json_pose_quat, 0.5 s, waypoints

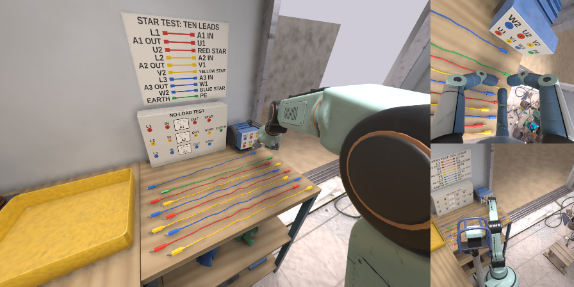R 524 -258 983, 53 -30 -79, -9 -95 30, 19, tips 0 -17 133, 15 9 133, -15 9 133. Base. Head -24 30. Camera 95 173 1323, 79 -35 -51, -41 -91 0
{"arm": {"position": [0.524, -0.258, 0.983], "rotation": [0.158, 0.947, -0.002, 0.280], "gripper": 0.019, "thumb": [0.000, -0.017, 0.133], "index": [0.015, 0.009, 0.133], "middle": [-0.015, 0.009, 0.133]}, "base": [0.000, 0.000, 0.000], "head": [-0.420, 0.532]}

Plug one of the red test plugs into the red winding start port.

{"arm": {"position": [0.523, -0.258, 0.974], "rotation": [0.158, 0.946, -0.002, 0.282], "gripper": 0.018}, "head": [-0.419, 0.532]}
